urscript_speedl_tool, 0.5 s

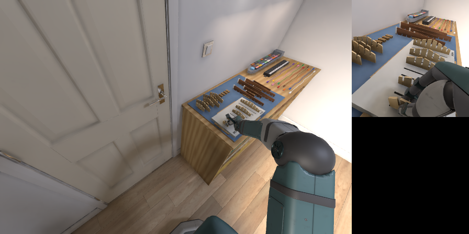R 334 689 550, -36 85 38, 76 4 64, 0, tips 16 40 125, 21 54 126, 5 54 125. Base. Head 52 49. Camera 1562, 0 75 66, 100 0 0

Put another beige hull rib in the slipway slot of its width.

speedl(in_tool([0.004, 0.000, -0.008, 0.00, 0.00, 0.00]), a=5)
rq_move(254)
set_thumb([0.000, 0.000, 0.000])
set_index([0.000, 0.000, 0.000])
set_middle([0.000, 0.000, 0.000])
set_base([0.000, 0.000, 0.000])
set_head([0.00, 0.00])
